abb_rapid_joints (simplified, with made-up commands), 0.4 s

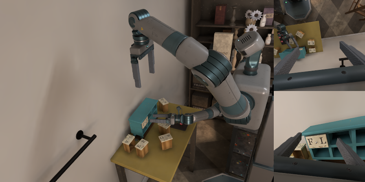R joints 16 11 -56 107 -51 -47 -92, 630 59 181, 96 28 -4, 25 -89 -38, 112. L joints -11 143 34 80 141 -108 20, 466 396 743, 0 0 -100, 0 100 0, 128. Torso joints 871. Base. Camera 54 1116 1199, 46 -71 -53, -87 -48 -11
T_ROB_R: MoveAbsJ [16.0,11.5,-55.9,107.0,-50.8,-46.7,-91.7], v10, fine, tool0;
T_ROB_R: g_MoveTo 112.1;
T_ROB_L: MoveAbsJ [-10.7,142.7,33.7,80.3,141.1,-107.7,20.5], v10, fine, tool0;
T_ROB_L: g_MoveTo 128.0;
Set_torso [870.6];
Set_base [0.0,0.0,0.0];

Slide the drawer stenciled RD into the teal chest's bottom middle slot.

T_ROB_R: MoveAbsJ [15.7,20.8,-51.0,114.4,-30.5,-30.4,-65.1], v100, fine, tool0;
T_ROB_L: MoveAbsJ [-10.8,142.7,33.6,80.2,141.0,-107.7,20.4], v10, fine, tool0;
Set_base [-0.2,0.1,0.0];
